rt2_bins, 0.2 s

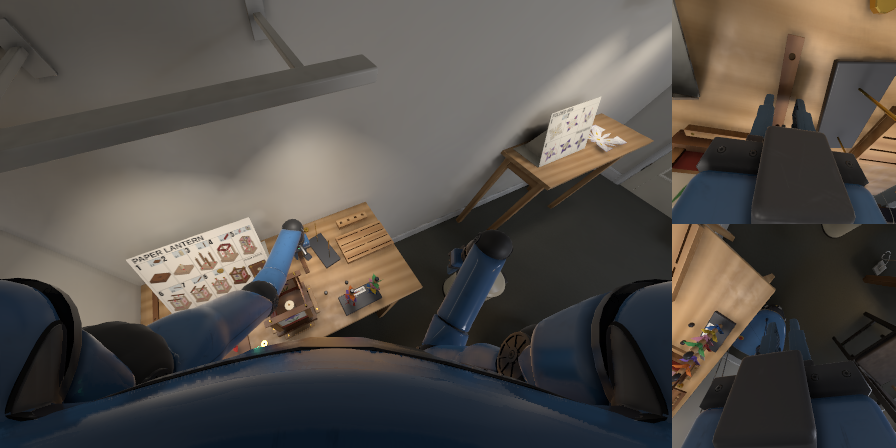R 369 -392 257, 9 -6 -99, -22 -98 3, 18. L 527 162 34, 0 1 -100, 44 -90 -1, 29. Base. Camera 100 0 965, 54 0 -84, 0 -100 0

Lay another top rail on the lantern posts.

0 128 128 128 128 128 128 207 128 128 116 126 128 128 176 128 128 128
